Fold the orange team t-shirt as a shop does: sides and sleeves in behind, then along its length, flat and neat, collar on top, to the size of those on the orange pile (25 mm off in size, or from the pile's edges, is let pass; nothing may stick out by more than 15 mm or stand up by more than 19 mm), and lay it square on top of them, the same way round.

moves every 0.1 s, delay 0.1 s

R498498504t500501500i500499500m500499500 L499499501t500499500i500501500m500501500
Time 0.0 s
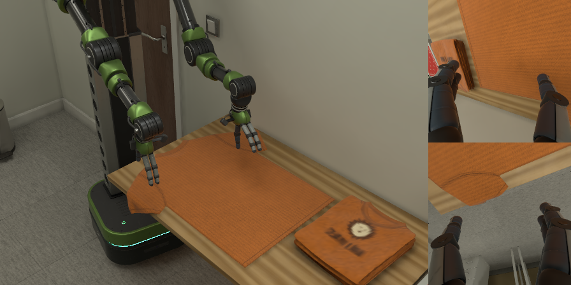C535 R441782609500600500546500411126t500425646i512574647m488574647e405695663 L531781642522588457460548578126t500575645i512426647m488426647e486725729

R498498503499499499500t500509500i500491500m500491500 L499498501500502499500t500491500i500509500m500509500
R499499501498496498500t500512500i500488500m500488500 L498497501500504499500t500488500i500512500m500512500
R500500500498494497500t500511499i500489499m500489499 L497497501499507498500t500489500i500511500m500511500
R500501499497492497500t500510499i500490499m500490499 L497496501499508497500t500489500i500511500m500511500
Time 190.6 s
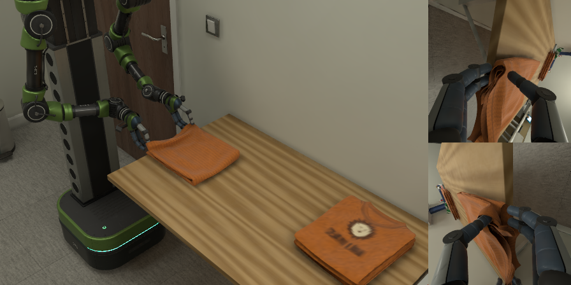C535 R428823705552564444457576548026t500478645i512521646m488521646e316779710 L473823745561565455552424461027t500522646i512479647m488479647e384762840

R491500510 L489501508
R491500510 L489501508
R492501510 L490501508
R494501507 L493501507
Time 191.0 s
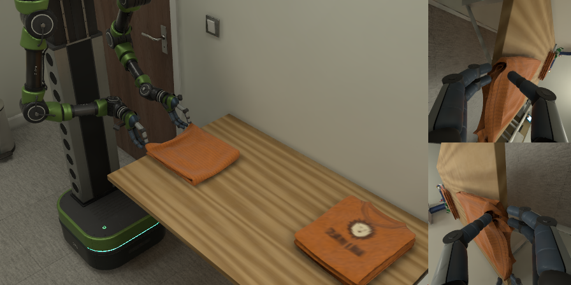C535 R426823708552564444457577548026t500478645i512521646m488521646e316778709 L470823747561565455552424461027t500522646i512479647m488479647e386760844

hold
hold
L499500500
hold
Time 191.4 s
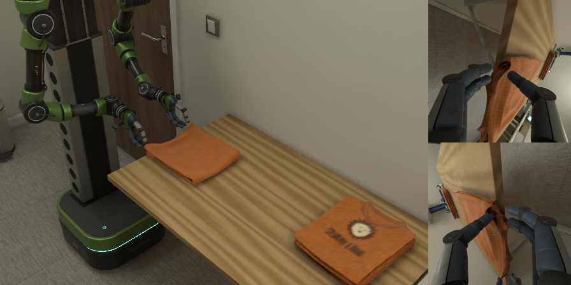C535 R424823710552564444457577548026t500478645i512521646m488521646e316778708 L468823750561565455552424461027t500522646i512479647m488479647e388758847

hold
hold
R500500500500498500500t500496500i500504500m500504500 L501499500499501499500t500504500i500496500m500496500
R500501501500496500500t500487500i500513500m500513500 L501500500499503499500t500512500i500488500m500488500
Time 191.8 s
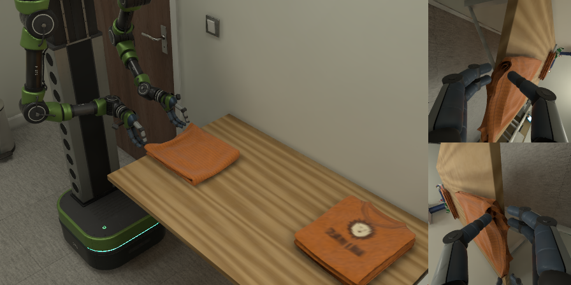C535 R424823710552564444457576548026t500478645i512521646m488521646e316778708 L468823750561565455552424461027t500522646i512479647m488479647e388758847

R500502501500493500500t500481500i500519500m500520500 L501500500499504499500t500519500i500481500m500481500
R500502500500492500500m500516500 L500502501500505500500
R501502500500490500500 L500503501
R501503500500489500500i500504500 L499504501501502501500
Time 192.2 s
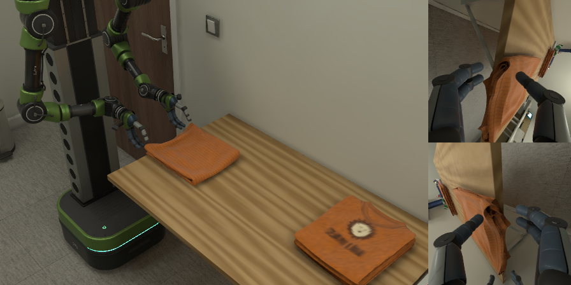C535 R424824710555565447454576545059t500461646i512537647m488538647e314778707 L468823749561563452549422460059t500539646i512463647m488463647e380758842

R501503501500488500500
R501503501500488500500t500499500
R500502501
R500501501500495499500
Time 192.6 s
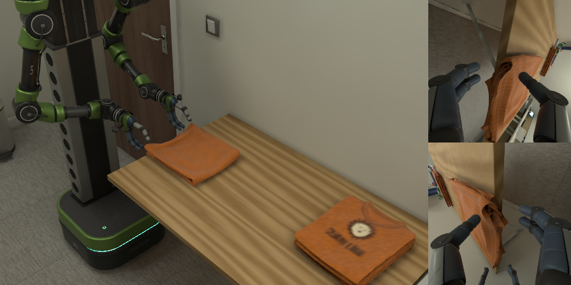C535 R425825710561565454448576539065t500458646i512541647m488541647e309776705 L468824750559564451549423459065t500542646i512460647m488459647e376758839

hold
hold
hold
hold
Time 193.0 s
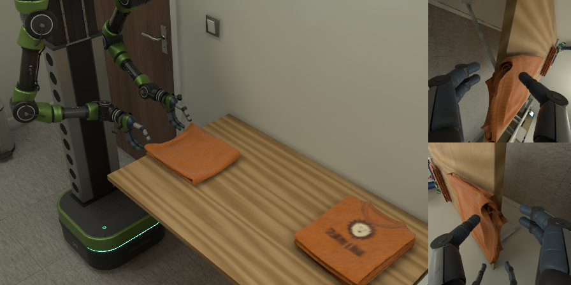C535 R425825711563564457447577536066t500458646i512541647m488541647e307776705 L468824750559564451549423459065t500542646i512459647m488459647e376758839

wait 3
R501500499
hold
hold
R500500500
hold
